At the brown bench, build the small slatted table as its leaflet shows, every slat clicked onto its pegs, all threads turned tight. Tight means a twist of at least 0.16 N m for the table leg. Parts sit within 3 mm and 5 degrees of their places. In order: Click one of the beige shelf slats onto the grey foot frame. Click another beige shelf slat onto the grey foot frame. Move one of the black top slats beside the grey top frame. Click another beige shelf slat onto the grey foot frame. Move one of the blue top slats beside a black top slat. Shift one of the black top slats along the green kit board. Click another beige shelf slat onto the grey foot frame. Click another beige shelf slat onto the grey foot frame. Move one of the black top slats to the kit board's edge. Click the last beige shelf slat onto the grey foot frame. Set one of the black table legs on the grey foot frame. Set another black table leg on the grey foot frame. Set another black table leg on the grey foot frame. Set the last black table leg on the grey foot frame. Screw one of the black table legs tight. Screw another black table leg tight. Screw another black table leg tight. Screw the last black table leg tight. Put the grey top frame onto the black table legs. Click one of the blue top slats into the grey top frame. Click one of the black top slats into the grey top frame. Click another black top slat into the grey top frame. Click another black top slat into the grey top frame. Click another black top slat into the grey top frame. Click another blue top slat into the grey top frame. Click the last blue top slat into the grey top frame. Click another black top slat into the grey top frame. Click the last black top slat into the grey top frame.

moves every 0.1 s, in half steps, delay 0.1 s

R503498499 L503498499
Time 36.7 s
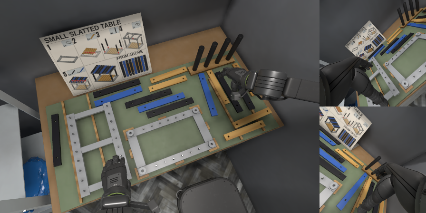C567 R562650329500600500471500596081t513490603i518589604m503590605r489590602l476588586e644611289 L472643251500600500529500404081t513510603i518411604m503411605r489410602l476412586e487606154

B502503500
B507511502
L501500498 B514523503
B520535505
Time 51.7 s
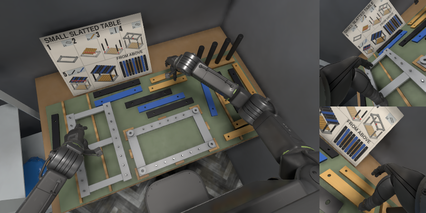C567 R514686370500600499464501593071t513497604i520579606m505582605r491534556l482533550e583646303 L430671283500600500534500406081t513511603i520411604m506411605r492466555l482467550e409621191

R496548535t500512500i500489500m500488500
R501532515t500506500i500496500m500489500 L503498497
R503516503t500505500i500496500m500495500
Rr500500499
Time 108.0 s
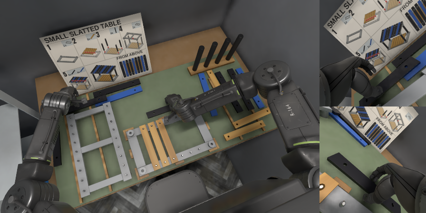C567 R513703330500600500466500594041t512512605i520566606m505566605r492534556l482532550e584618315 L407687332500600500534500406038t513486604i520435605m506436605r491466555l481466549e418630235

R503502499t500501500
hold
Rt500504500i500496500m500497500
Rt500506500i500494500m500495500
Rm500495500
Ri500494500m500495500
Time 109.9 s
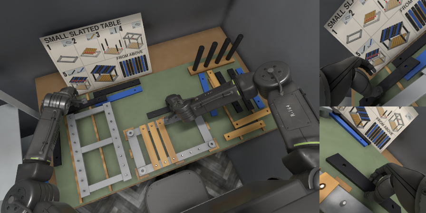C567 R513703330500600500466500594025t512517605i520554605m505555605r492534551l483533546e584618315 L407687332500600500534500406038t513486604i520435605m506436605r491466555l481466549e418630236

Rr499500498l500500498
hold
Rt502525493r500500498l500501498e506518496
Re526546486
Re540572476
R503502499r500501499l500501499e548588466
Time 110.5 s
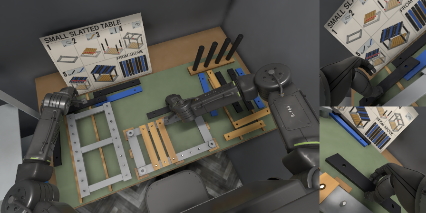C567 R513703330500600500466500594025t512517605i520554605m505555605r492534548l482533544e586620314 L407687332500600500534500406038t513486604i520435605m506436605r491466555l481466549e418630236

Re545594459
Re539594452
Re530592447
R504500501t504524493r499501499l500501500e522588444
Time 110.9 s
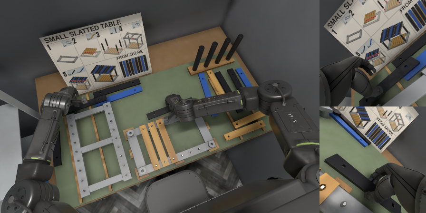C567 R513703330500600500466500594025t511517605i520554606m505555605r492535548l482534543e593634308 L407687332500600500534500406038t513486604i520435605m506436605r491466555l481466549e418630236

R506484502500498500500e519560460
R506464506500494500500
R510456525500480500500
R515460546500462500500
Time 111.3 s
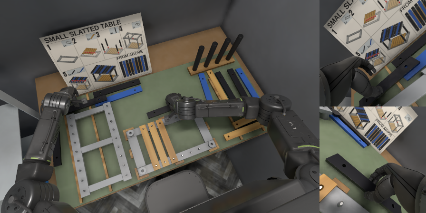C567 R513701331500600500464500593025t512518605i520555606m505555605r491536547l482535543e597645302 L407687332500600500534500406038t513486604i520435605m506436605r491466555l481466549e418630235

R523474572500442500500
R529484589500428500500
R534490600500420500500
R535492604501416503500
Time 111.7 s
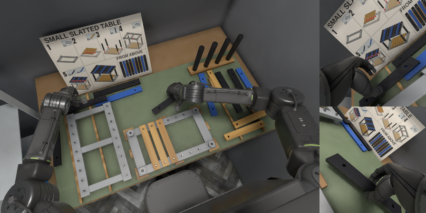C567 R517697342501600499436502577025t512518605i520555606m505555605r491536547l482535543e602638304 L407687332500600500534500406038t513486604i520435605m506436605r491466555l481466549e418630235

R536492605501416503500
R537494603503420503500
R538502584503430503500
R535516555502442505500
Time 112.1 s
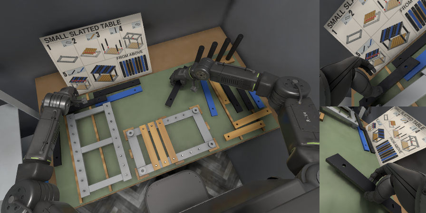C567 R523697359502600499408502540025t512518605i520555606m505555605r491536547l482535543e601629309 L407687332500600500534500406038t513486604i520435605m506436605r491466555l481466549e418630235

R527530527502460505500
R518538509
R510530502502490501500
R505518498
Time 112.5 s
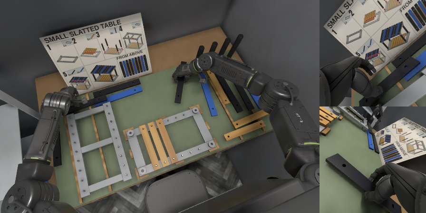C567 R527702365499600500402499519025t512518605i520555606m505555605r491536547l482535543e595633309 L407687332500600500534500406038t513486604i520435605m506436605r491466555l481466549e418630235

hold
hold
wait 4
R499496496
hold
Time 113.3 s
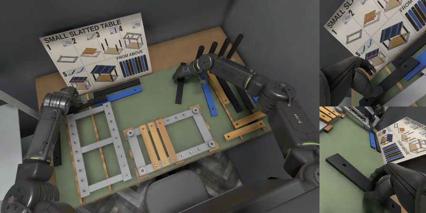C567 R527703365500600501402500518025t512518605i520555606m505555605r491536547l482535543e594634308 L407687332500600500534500406038t513486604i520435605m506436605r491466555l481466549e418630235

hold
hold
Rt502521495i498490497m500492497
R501500498t501509499i499496499m500497499
Rt500499500i501500500m500501500
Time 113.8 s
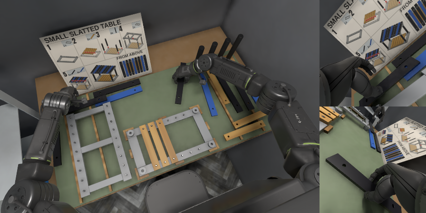C567 R527703365500600501402500517025t512518605i520555606m505555605r491536547l482535543e594634308 L407687332500600500534500406038t513486604i520435605m506436605r491466555l481466549e418630235

R501494496i501501500
R505474493500498500500t500499500i500502500m500502500e509482505
R510454489500492500500t500499500i499502500m500502500
R529450468500474500500t500496500i500505500m500504500
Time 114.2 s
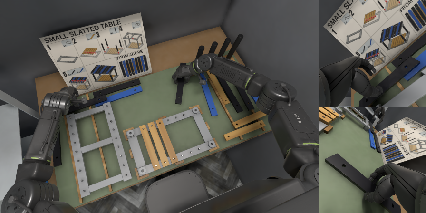C567 R527702364500600501402500517029t512515605i520557606m505557605r491536547l482535543e595634308 L407687332500600500534500406038t513486604i520435605m506436605r491466555l481466549e418630235

R548460445500454500500t500498500i500506500m500505500r500498502l500499501
R568472425500436500500t501501500r500499505l501498504
R579482412500424500500l500499503
R583486405498418499500m500501500r500500503l501499505
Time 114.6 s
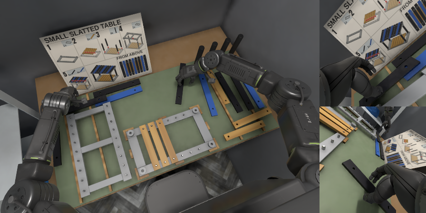C567 R533695358500600501400500497036t512513605i520562606m505562605r491534549l482534544e604630307 L407687332500600500534500406038t513486604i520435605m506436605r491466555l481466549e418630235

R584488403498416499500r500500502e553488483
R584488403498416499500l501499503e551484482
R586488404498416499500r500500502e549480484
R586488404498416499500l500500501e545470487
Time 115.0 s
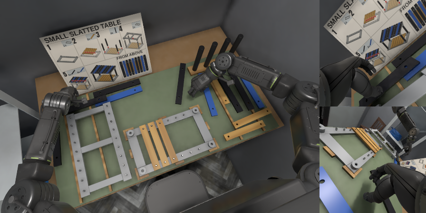C567 R546693342500600501412500452035t513515605i520563606m505563605r491534553l482533549e614628304 L407687332500600500534500406038t513486604i520435605m506436605r491466555l481466549e418630235

R584488403496416499500r500500502e542456490
R584488403496416499500e536444496
R584488403496416499500e534440495
R586488404498416499500e532442493
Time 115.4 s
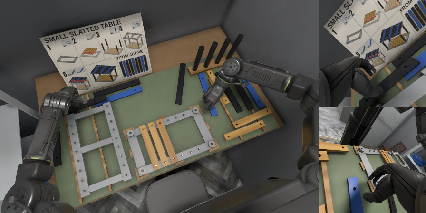C567 R560691327500600501443501418035t513515605i520563606m505563605r491534555l482533550e623622301 L407687332500600500534500406038t513486604i520435605m506436605r491466555l481466549e418630235

R586490404498416499500e531442490
R586490404498416499500e530444488
R584490403497418497500e526444488
R577490411499424497500e521448489
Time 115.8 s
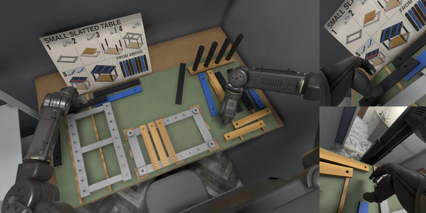C567 R574690311499600501488501401035t513515605i520563606m505563605r491534555l482533550e629612299 L407687332500600500534500406038t513486604i520435605m506436605r491466555l481466549e418630236

R569494421499432497500e516454491
R551508442498450499500e508474495
R533520461498468499500
R518520481498484499500
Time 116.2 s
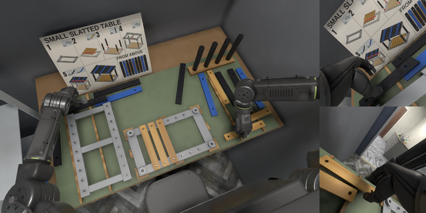C567 R586689298500600501527501404035t513515605i520563606m505563605r491534555l482533550e633604297 L407687332500600500534500406038t513486604i520435605m506436605r491466555l481466549e418630236

hold
R501504496
hold
hold
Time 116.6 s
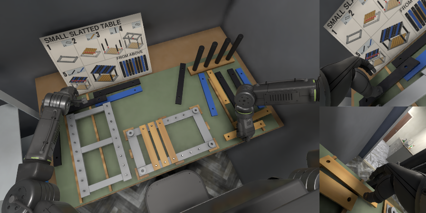C567 R588692296500600500533500406035t513515605i520563606m505563605r491534555l482533550e633605297 L407687332500600500534500406038t513486604i520435605m506436605r491466555l481466549e418630236

hold
hold
hold
R500500500
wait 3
R501518498
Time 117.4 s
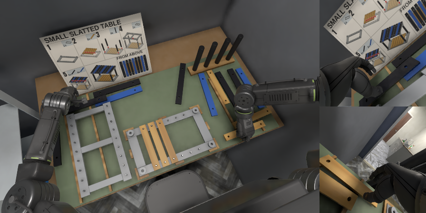C567 R587692296500600500533500406035t513515605i520563606m505563605r491534555l482533550e632605297 L407687332500600500534500406038t513486604i520435605m506436605r491466555l481466549e418630236

R500538500500498500500
R500550500
R500548500
R501532498
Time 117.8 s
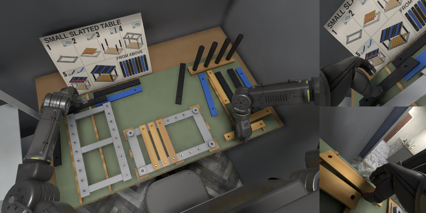C567 R587698296500600500534500406035t513515605i520563606m505563605r491534555l482533550e630607299 L407687332500600500534500406038t513486604i520435605m506436605r491466555l481466549e418630236

hold
R502504494t500501499
R503502492
R504502489
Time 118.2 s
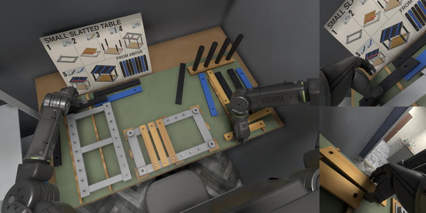C567 R587701296500600500534500406034t513516604i520562606m505563605r491534555l482533550e629608300 L407687332500600500534500406038t513486604i520435605m506436605r491466555l481466549e418630236

R504502489
Ri500502500
R502500494i500504500
Ri500505500
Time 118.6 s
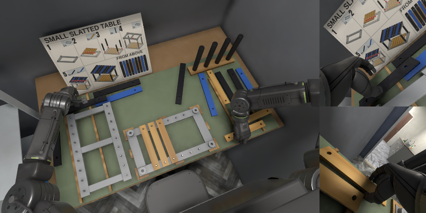C567 R588701295500600500534500406033t513516604i520559605m505563605r491534555l482533550e629609299 L407687332500600500534500406038t513486604i520435605m506436605r491466555l481466549e418630236

Ri500506500
Ri500505500
hold
Ri500502501
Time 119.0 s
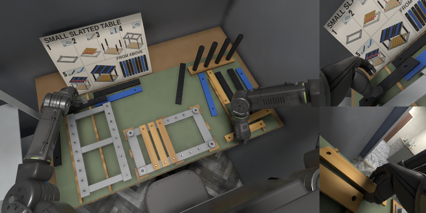C567 R588701295500600500534500406035t513516604i520564605m505563605r491534555l482533550e629609299 L407687332500600500534500406038t513486604i520435605m506436605r491466555l481466549e418630236

R501500498
Rt500504500i500497500m500495500
Ri500495500
Rm500495500
Rt500498500i500495500m501500500
Ri500494500
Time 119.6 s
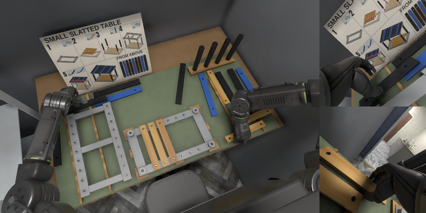C567 R588701295500600500534500406030t513518604i520563606m505559606r491534555l482533550e629609299 L407687332500600500534500406038t513486604i520435605m506436605r491466555l481466549e418630236

Ri500494500
Ri500493500m499500500
Ri500492499m499500500
Ri500491499
Ri499491499
hold
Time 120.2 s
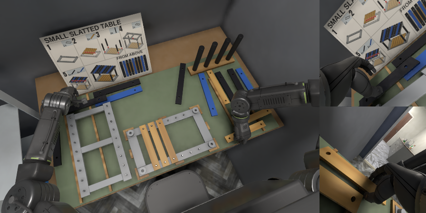C567 R588700295500600500534500406030t513516604i521558606m505559605r491534555l482533550e629609299 L407687332500600500534500406038t513486604i520435605m506436605r491466555l481466549e418630236

Ri499491499
Ri499495499m500499500
Rt501509499i499492498m500495499r500500499l500500499
Rt501518496i498489496m500492497r500500497l500500498
Rt502521495i498486495m500491496l501500498
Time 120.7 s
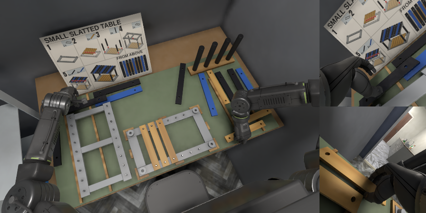C567 R588700295500600500534500406027t513517604i520556606m505557605r491534555l482533550e629609299 L407687332500600500534500406038t513486604i520435605m506436605r491466555l481466549e418630236

Rm500492497r500500498l501501498
Rt502520495i498485495m500491497r500500498l501501498
Rr500500498
Ri498486496r500500498l500500498
hold
Rm499492497r500500498l500500498
R500498500
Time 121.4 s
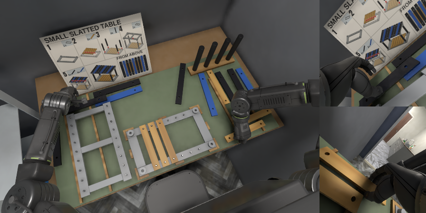C567 R588700295500600500534500406025t512518604i520555606m506556605r492534550l482534545e629609299 L407687332500600500534500406038t513486604i520435605m506436605r491466555l481466549e418630236

R500484500
R494466500500504500500r500501498l500501499
R476452502501516498500e502478501
R450450503501532498500e490482509
R421456507501550496500e473488522
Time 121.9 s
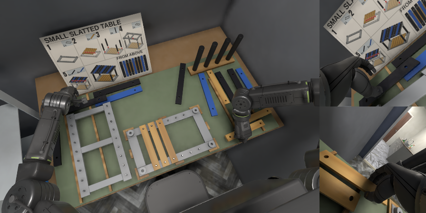C567 R587696295500600500532500405025t512518604i520555606m505556604r492535548l482534544e631607298 L407687332500600500534500406038t513486604i520435605m506436605r491466555l481466549e418630236

R399464510501564496500e464494528
R383468513499572496500e456494533
R379470511499576497500
R376472513499578497500
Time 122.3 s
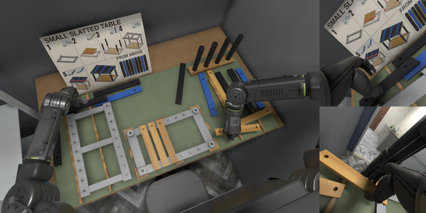C567 R572690297503600500501500400025t512518604i520555606m505556604r492535547l482535543e626605302 L407687332500600500534500406038t513486604i520435605m506436605r491466555l481466549e418630236

R377476511499578497500
R374482512499578497500e452504527
R374486512499578497500e447502528
R374492514498578499500e443498528
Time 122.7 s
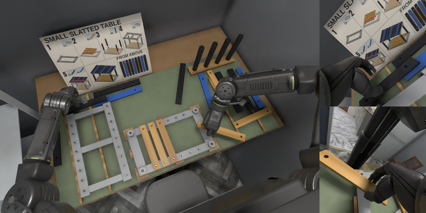C567 R552686299505600498458500409025t512518604i520555606m505556604r492535547l482535543e618605307 L407686332500600500534500406038t513486604i520435605m506436605r491466555l481466549e418630235

R373496511498578499500e437498528
R374500512498578499500e430492528
R376502513498578499500e420482528
R390504511500570500500
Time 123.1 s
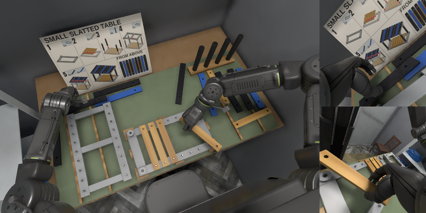C567 R531685301506600495423501436025t512518604i520555606m505556604r492535547l482535543e608605312 L407687332500600500534500406038t513486604i520435605m506436605r491466555l481466549e418630235

R408508507499558502500t503521494m500493498r500501499l500501499
R437518505499540502500e447504511 Le502502505
R463524502499524502500e468522505
R485522501e484520503
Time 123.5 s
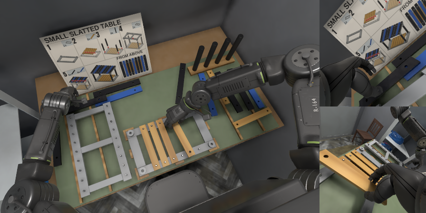C567 R514687303504600492406501466025t512518604i520555606m506556605r492536547l481535543e595601315 L407687332500600500534500406038t513486604i520435605m506436605r491466555l481466549e418630235

Re491512501
hold
hold
hold
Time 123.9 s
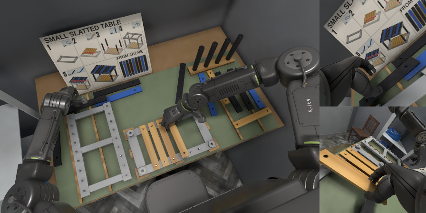C567 R512689303503600492404501471025t512518604i520555606m506556605r492536547l481536543e593603316 L407687332500600500534500406038t513486604i520435605m506436605r491466555l481466549e418630235

hold
R502524494504502501500
R503546492506504502500e494530500
R503548492506504502500e496538499
